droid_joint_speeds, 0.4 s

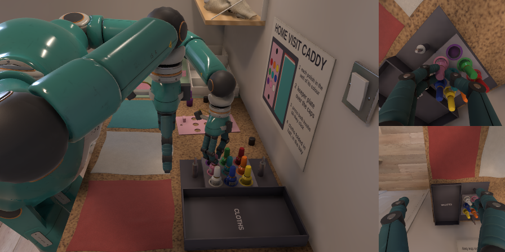R joints 99 91 -55 129 114 -98 -25, 353 -263 1051, 0 0 -100, 0 100 0, 126, tips 0 -75 146, 12 74 147, -12 74 147. L joints 106 23 -84 74 -87 79 118, 499 -64 863, 0 -2 -100, 71 70 -2, 7, tips 0 12 145, 12 -12 146, -12 -13 146. Torso joints 442. Base. Camera 354 -786 1411, 7 85 -52, 100 -7 3

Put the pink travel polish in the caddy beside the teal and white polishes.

[0.00, 0.00, 0.00, 0.00, 0.00, 0.00, 0.00, 0.00, 0.000, 0.000, 0.000, 0.000, 0.000, 0.000, 0.000, 0.000, 0.000, -0.03, -0.01, -0.01, -0.01, -0.02, -0.02, 0.00, 1.00, 0.000, 0.000, 0.000, 0.000, 0.000, 0.000, 0.000, 0.000, 0.000, 0.000, 0.000, 0.000, 0.000]
